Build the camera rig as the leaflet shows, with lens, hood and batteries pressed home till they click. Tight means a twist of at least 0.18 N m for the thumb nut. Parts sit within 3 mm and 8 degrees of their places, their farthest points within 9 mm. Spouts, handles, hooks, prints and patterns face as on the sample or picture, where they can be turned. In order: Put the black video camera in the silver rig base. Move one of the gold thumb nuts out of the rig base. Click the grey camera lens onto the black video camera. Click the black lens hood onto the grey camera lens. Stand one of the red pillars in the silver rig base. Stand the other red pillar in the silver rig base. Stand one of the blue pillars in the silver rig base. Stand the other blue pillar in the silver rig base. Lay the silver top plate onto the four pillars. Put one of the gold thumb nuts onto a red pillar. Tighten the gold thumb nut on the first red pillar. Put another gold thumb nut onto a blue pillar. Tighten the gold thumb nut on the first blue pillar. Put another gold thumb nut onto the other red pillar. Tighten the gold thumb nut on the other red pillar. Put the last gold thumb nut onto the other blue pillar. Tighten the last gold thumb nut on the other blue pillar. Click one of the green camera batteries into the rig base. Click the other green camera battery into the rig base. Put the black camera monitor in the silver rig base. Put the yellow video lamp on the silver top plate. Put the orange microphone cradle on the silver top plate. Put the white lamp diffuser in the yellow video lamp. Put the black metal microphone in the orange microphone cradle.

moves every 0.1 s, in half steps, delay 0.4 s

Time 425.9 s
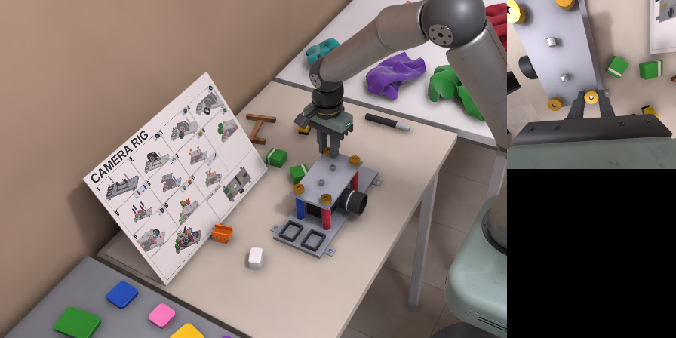C543 R521743520500600500433500574025e568627468

R500500500500540500500
R499500502500544500500
R498500501500542500500
R498500501500526500500
hold
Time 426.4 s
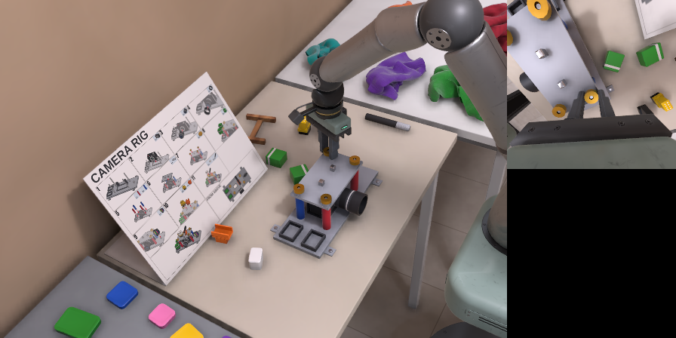C543 R521743520500600500449500586025e567628467

R499500502
hold
R499500502502504501500
R499500502502520501500
R499500502500536500500
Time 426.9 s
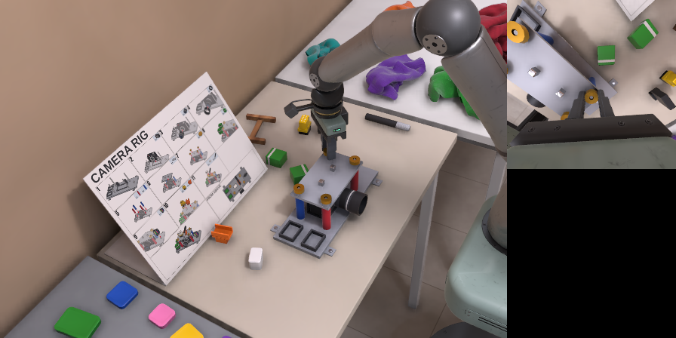C543 R520743520500600500471501596023e566628465

R499500502500544500500
R499500502502544501500
R499500502502528501500
R499500502500512500500
hold
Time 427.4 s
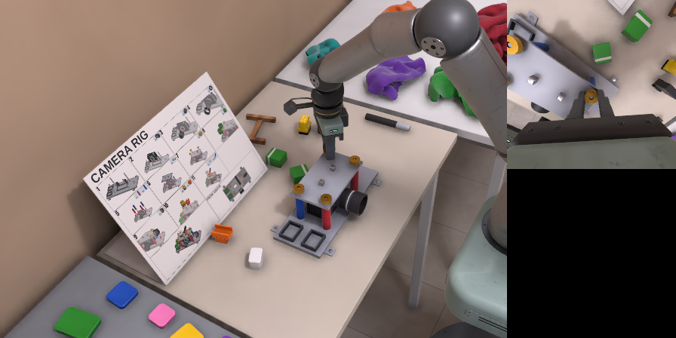C543 R520743520500600500493500600023e565629464

hold
R499500502499504502510
R499500502499504502509
R500500500500502500500
hold
R500500500
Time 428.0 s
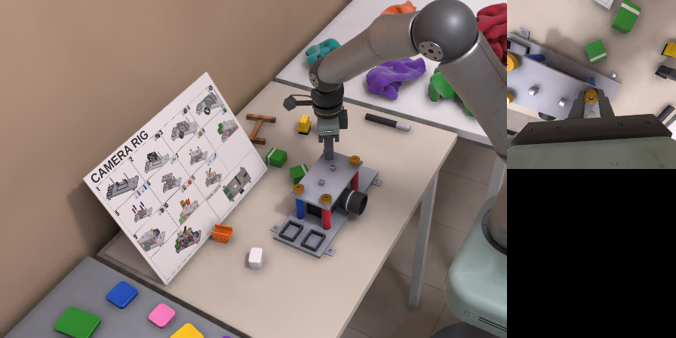C543 R520743520500600500504500600023e564629463

hold
hold
R499484502
R495466509499496504500
R479462532489476516500
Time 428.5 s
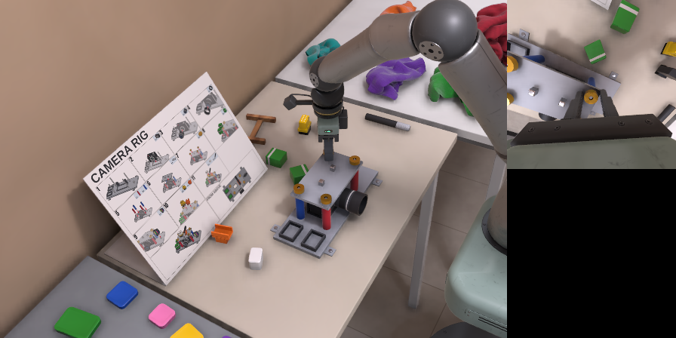C543 R520743520500600500506500600032e564629463

R460468555481456526531
R449480571475444532500
R450492569473438538500
R462502550473436545500
R472508526474436549500
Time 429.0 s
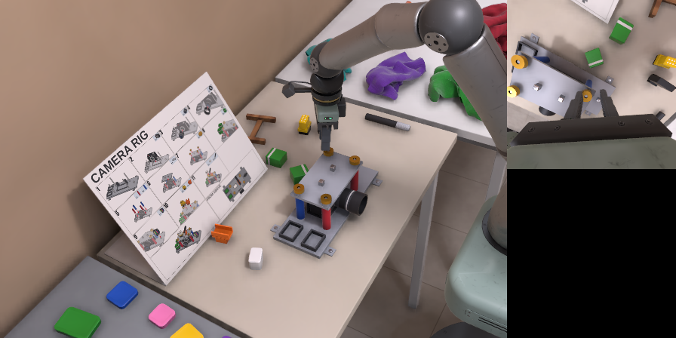C543 R516736527490599492488507599047e567629471

R480508511475436553500
R483510508478438552500
R479520517483454539500
R471536529489470526500
R462554541494486513500
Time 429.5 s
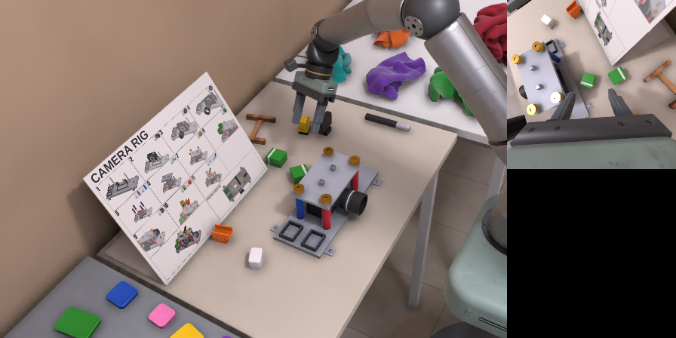C543 R506736538468583454429511570063e567640499

R456566548
R456566540
R462560527
R473542507
R483528493e485518496
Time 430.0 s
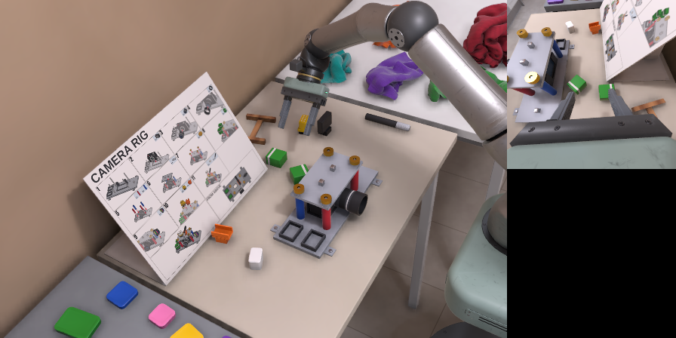C543 R497747546465571438413500549063e561662517

R494510492
R499504498
hold
hold
hold
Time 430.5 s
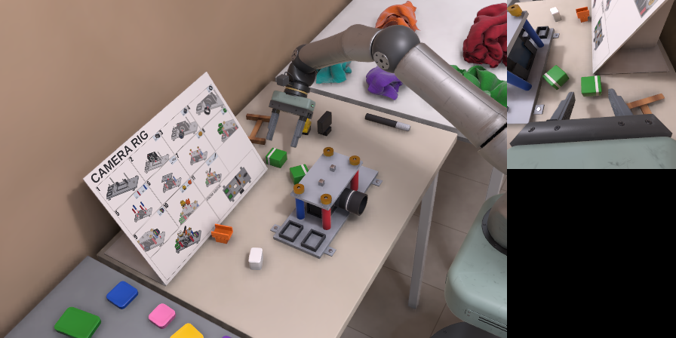C543 R490757549465571438413500549063e557673520

R496508493500498500500
R492516485
R487524480
R487524478
R490518483
R494510490
R497506495
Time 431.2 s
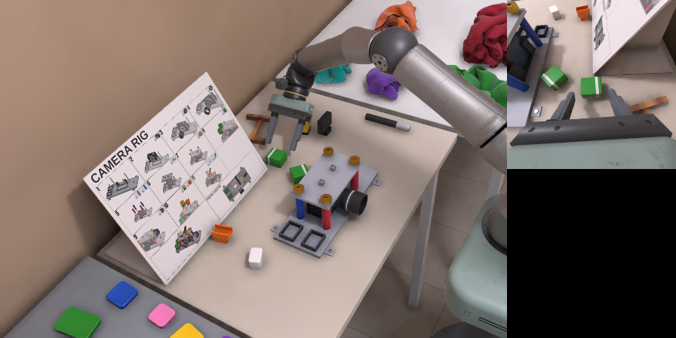C543 R489759547465571438413500549063e555674519

R497504495
R499502498
hold
R500500500500500500473
hold
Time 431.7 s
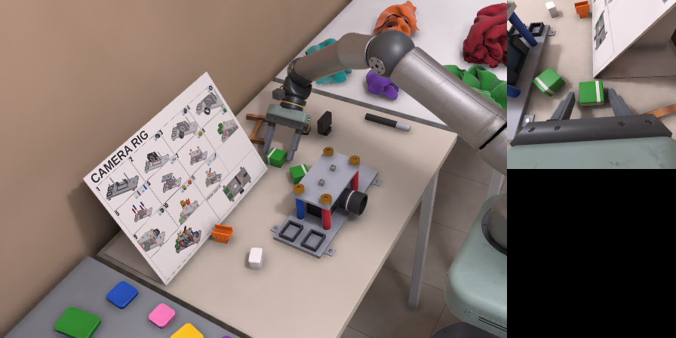C543 R487763543465571438413500549063e554674518

R500500500
hold
hold
hold
R502482501500500500490
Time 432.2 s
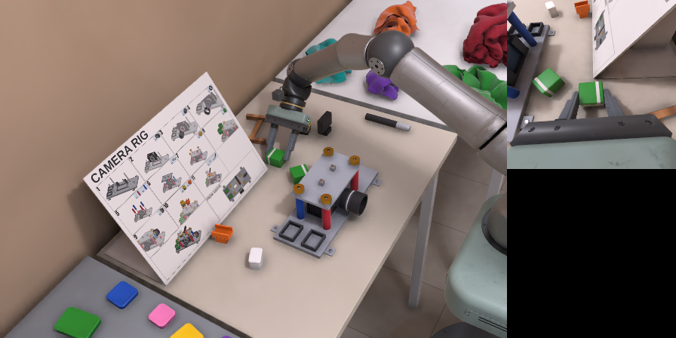C543 R487763543465571438413500549044e554674518

R508464500501502496500
R537466500513512476500
R570478501524524457500
R589480499531530446500
R597484502532532442500
R599488500533532441500
R601492501535532441500
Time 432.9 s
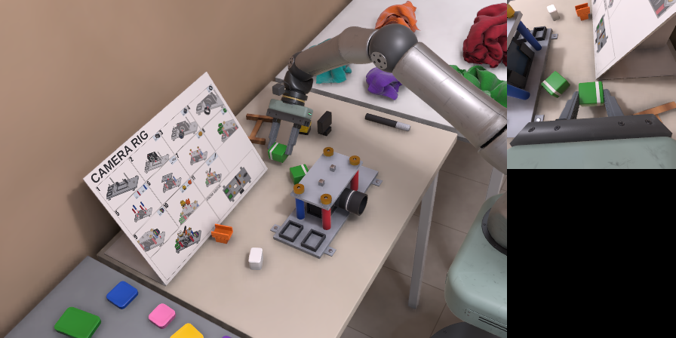C543 R493758543470578445417507555043e555661510

R602498499535532441500e465484414
R604502499533534441500
R605506502533534441500
R605506502535532441500
R601504503533532441500
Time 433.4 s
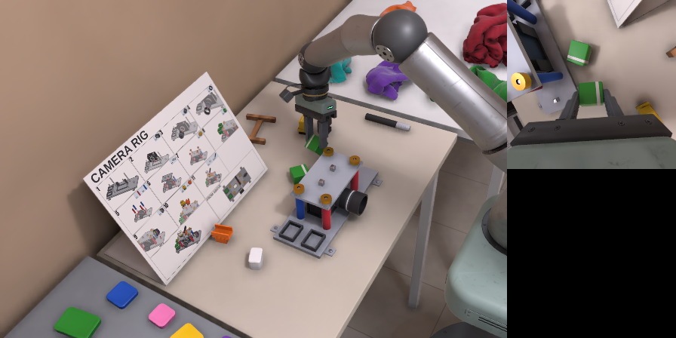C543 R520755543506597478446522582043e551648487

R596502503532532442500
R580502503528526452500
R558504499520520464500
R535514501512510478500
R515522500
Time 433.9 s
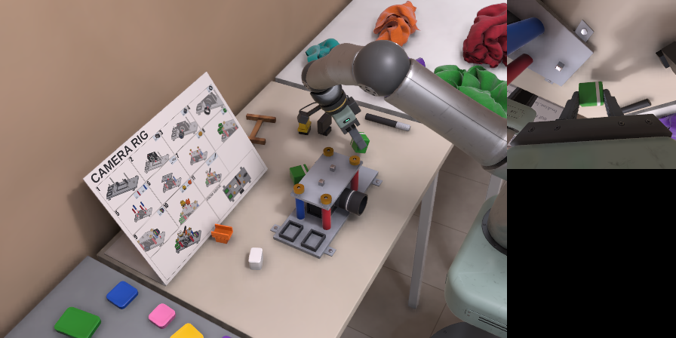C543 R548756544554584498486511598043e537659472

R506516500
hold
hold
hold
hold
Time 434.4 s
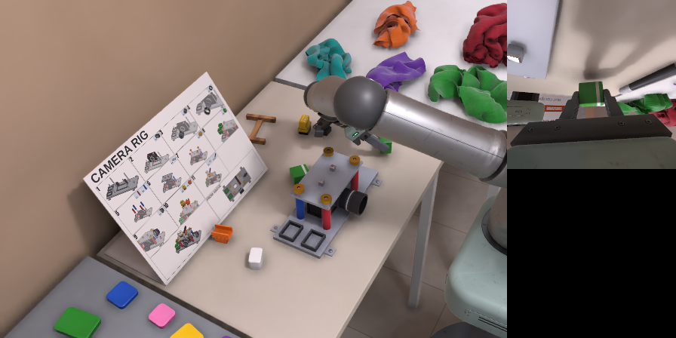C543 R559759544571570501499500600043e532668469

R498506499
R500514500
R500514500
R500510500
R500506500
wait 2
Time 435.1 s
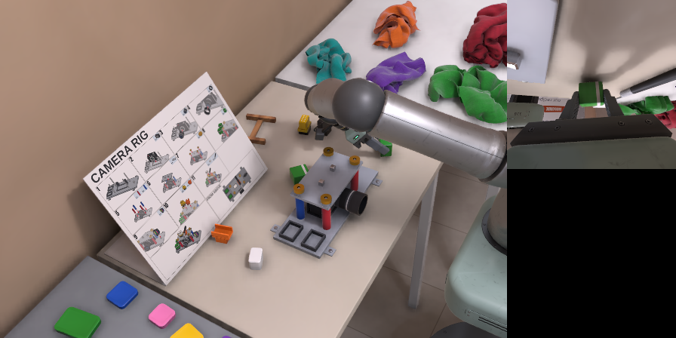C543 R559761544571571501499500600043e531670470

R500502500500502500510
R500502500500502500508
hold
hold
hold
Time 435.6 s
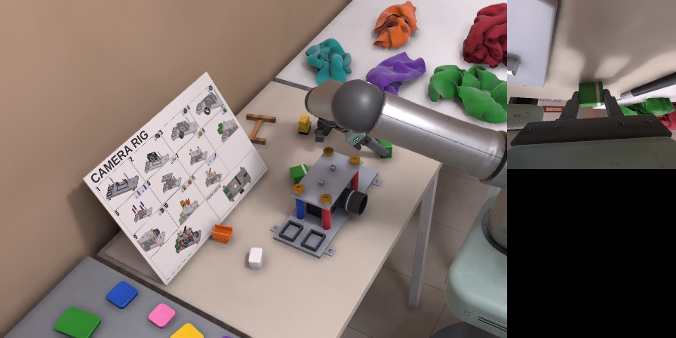C543 R559762544571570500499500600045e531670470

hold
R485486500
R473472501499498502500
R473464509492492508500
R478464519480482519500
R492480523466468534500
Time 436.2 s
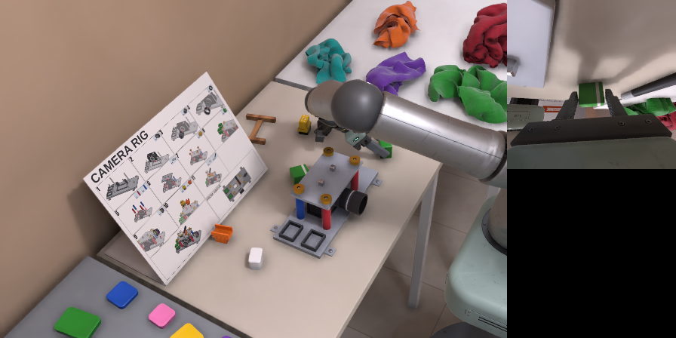C543 R558761544571571500499500600051e531670470

R502498521454456548496
R506506522448450554500
R506506522445450556500
R505504518446450554500
R506502516448448554500
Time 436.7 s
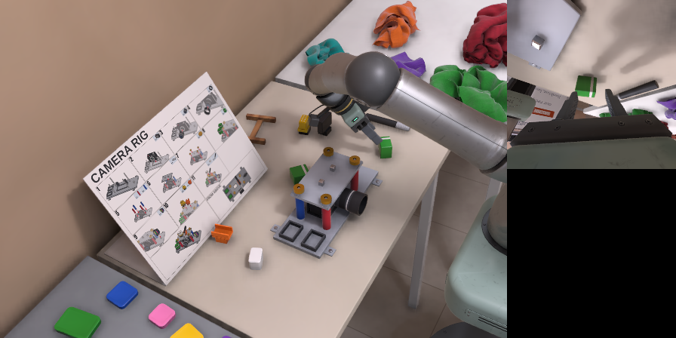C543 R554755548552585495473522594048e542654479

R508500515445448556500
R511498513445450556500
R512500509448452552500
R512502501451454549500
R512504495457462542500
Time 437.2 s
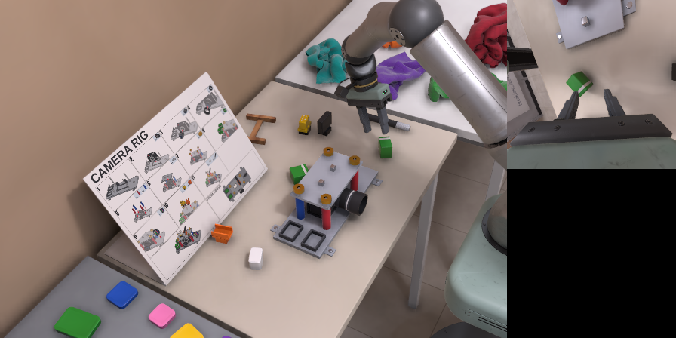C543 R555756553514592463420533551047e565647506

R510504492466470534500
R508502494479480523500
R505502495488488513500
R504500495495494505500
R501502498
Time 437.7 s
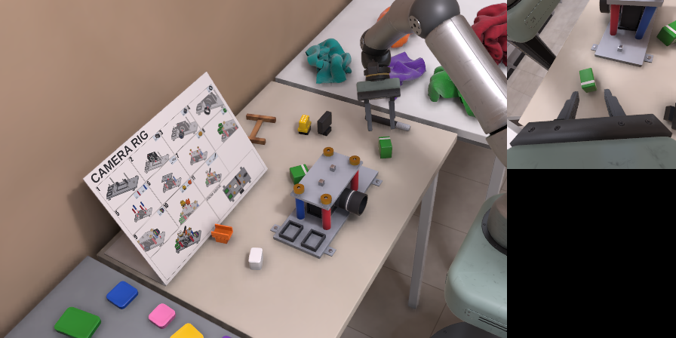C543 R559756554500571430400506505047e577659526

hold
hold
hold
R499508489500502500500
R499518479
R500526471e489500495
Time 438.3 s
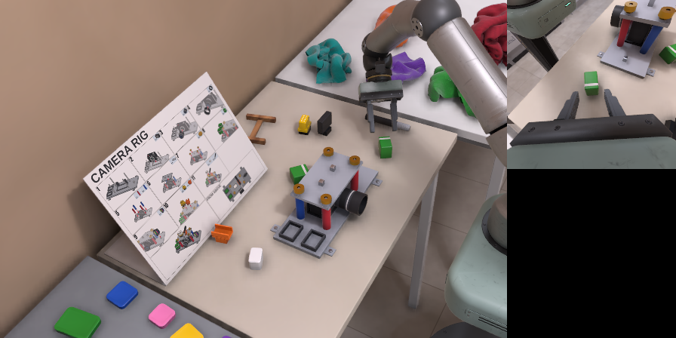C543 R559756553500567426400500499047e578661528

R498528468e486500492
R498522477
R500512485
R500508492
R499504496
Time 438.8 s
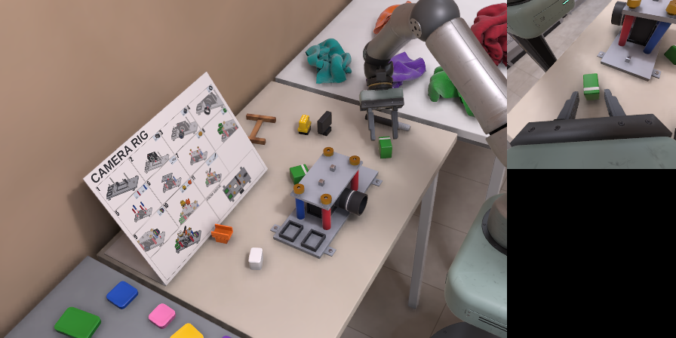C543 R559761547500567426400500500047e576661527

R499502498
hold
hold
R500500500500502500474
hold
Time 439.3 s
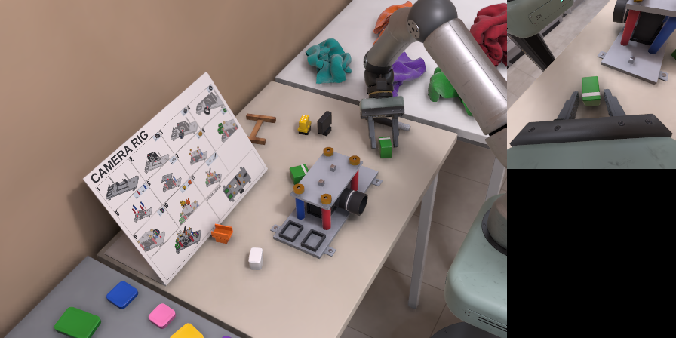C543 R559763545500567426400500500047e576660526

hold
hold
hold
hold
R500480500500500500490
R500456500
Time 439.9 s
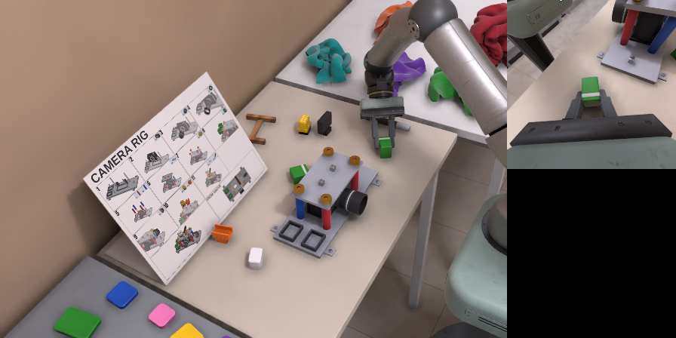C543 R559764545499567426400500501029e576660526

R499430498509502496500
R497410495518506495500
R496398491524508494500
R493400488529508493500
R482410474531508492500
R472426457532510490500
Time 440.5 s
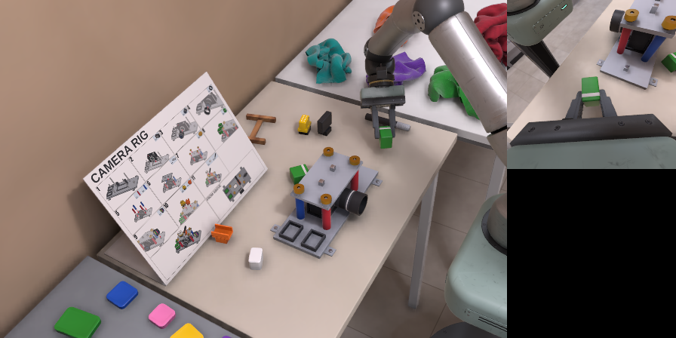C543 R559749544499572431400502503029e578648518

R459452439531510492500
R450474426531510492500
R443490418529510493500
R444500416529508493500
R444504416527508493500
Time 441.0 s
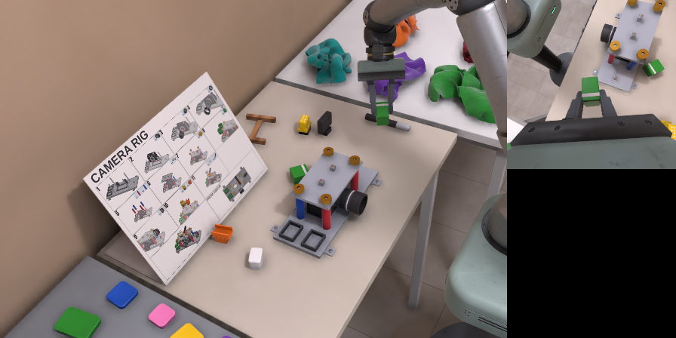C543 R553727535499590456401506513029e585626491

R444502416527508493500
R444502416529510493500
R444500416531510492500
R443500418532510490500
R445502419532512488500
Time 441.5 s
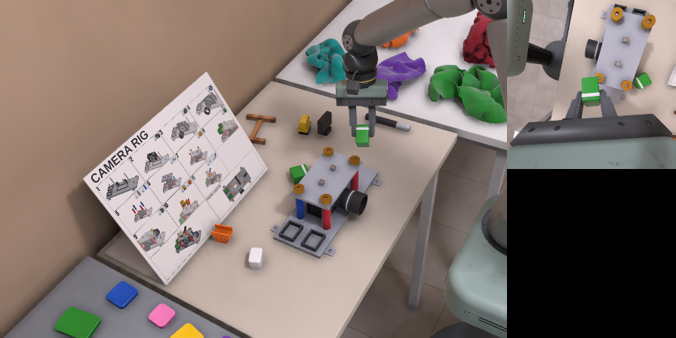C543 R537727511503598482403508524029e590618471

R447502419532512488500
R447500419532512488500
R447500421532512488500
R450506426534510489500
R458524441534510489500
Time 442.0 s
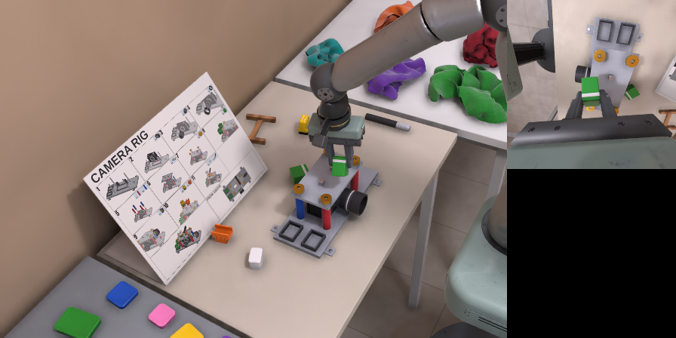C543 R523727488512598512407508535029e587618459

R466544458532512488500
R475568479532512488500
R485582494532510488500
R491578502527508491500
R493566504521506493500
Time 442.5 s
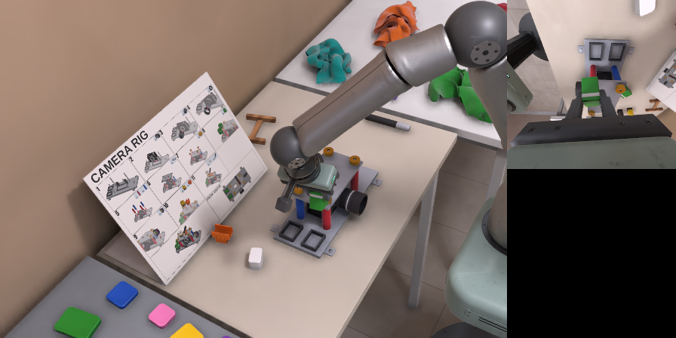C543 R510732470526588540412504547029e568627446

R497548503511504497500
R500532500502502499500
R500514500
hold
R500500500
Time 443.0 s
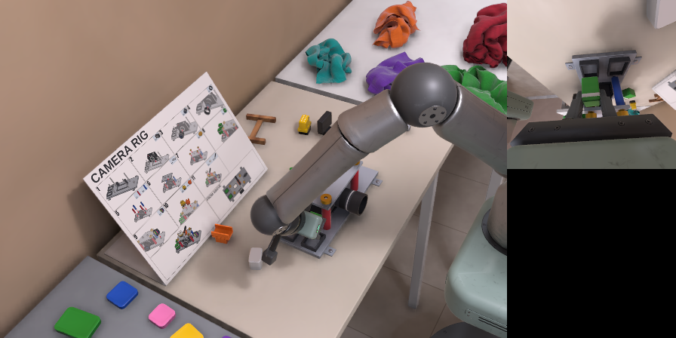C543 R508751470536574557416500554029e550643436

hold
hold
R502508501
R502516501
R500516500
R500514500
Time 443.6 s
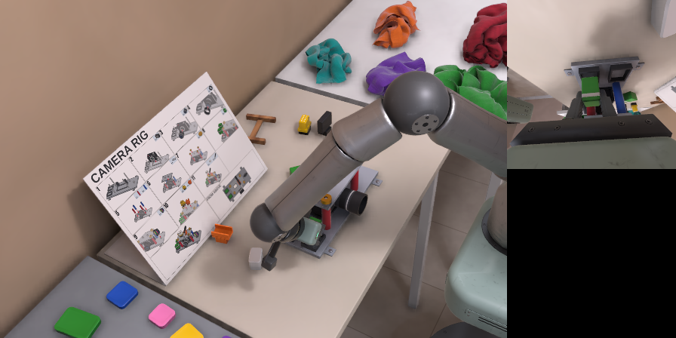C543 R508753470536574556416500554029e549644436

R499516498500500500500
R499522498
R501526498
R501532498
R501534498
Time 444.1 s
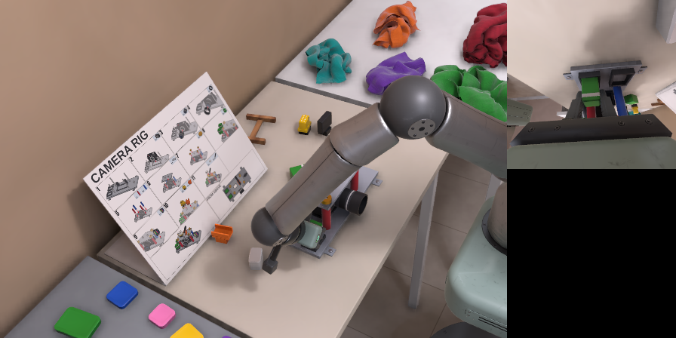C543 R508757470536574557416500554029e547647435

R499534498
R500534500
R500528500
hold
hold
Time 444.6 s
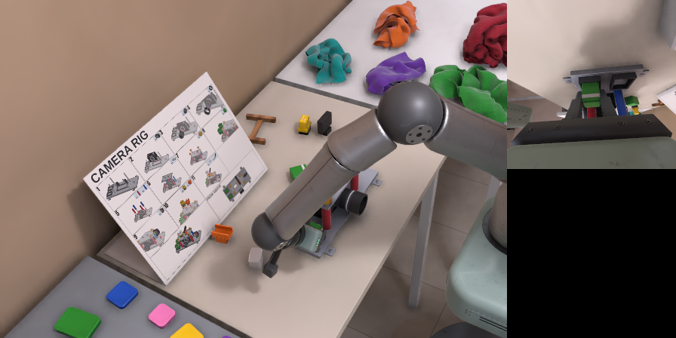C543 R508759470536574557416500554030e546649434

R500516500
R500506500
R500500500
R500496500
R500494500
hold
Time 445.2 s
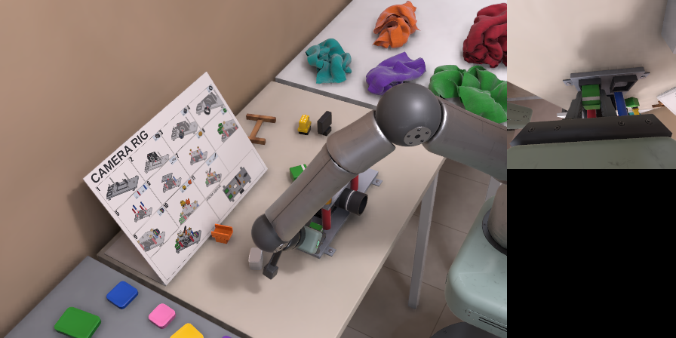C543 R508760470537573557416500554029e546649434

hold
R498498499
R498500499
hold
R500502500500500500510
R500502500500500500509
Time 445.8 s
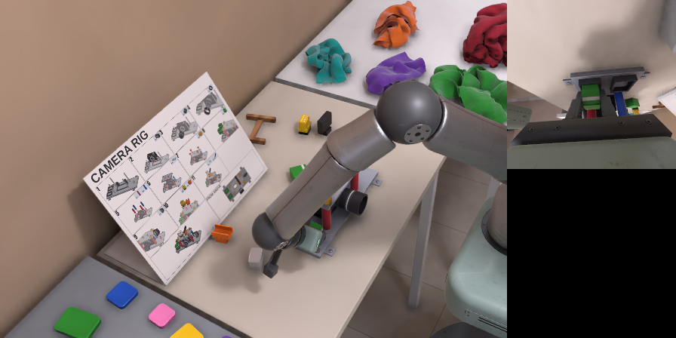C543 R508760470536574556416500554029e546648435

hold
R501500498
hold
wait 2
R500484500
R499462502
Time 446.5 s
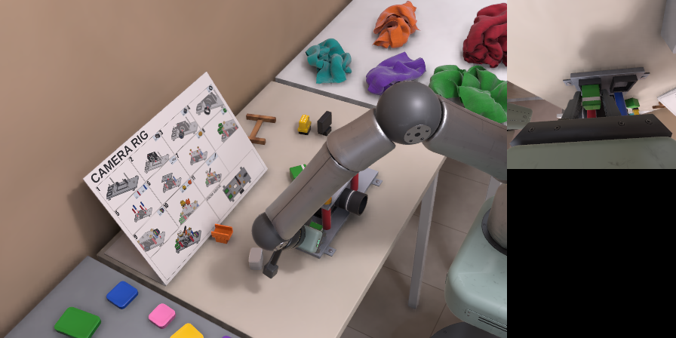C543 R508760470536574556416500554038e546648434

R499436510
R499418520
R500410531
R497414541500498500525
R491438547493490502500
R486468550485480502500
